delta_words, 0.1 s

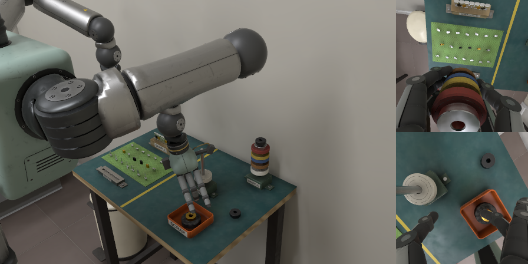R -49 705 896, 19 98 2, 25 -3 -97, 78, tips 0 -54 145, 23 99 132, 0 42 144, -23 103 129. L -293 591 1127, -1 100 -1, 73 0 -68, 51, tips 0 33 145, 23 -26 146, 0 -36 147, -23 -27 146. Base. Camera 1530, -2 50 87, 100 5 0

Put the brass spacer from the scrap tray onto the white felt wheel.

R left 3 down 9 near 29 tipnear 1 cw 7 tipleft 5 close 17t500509499i500503497m500490488r500499500 L up 1 close 15t500471490i500513496m500521496r500515496 B500500500
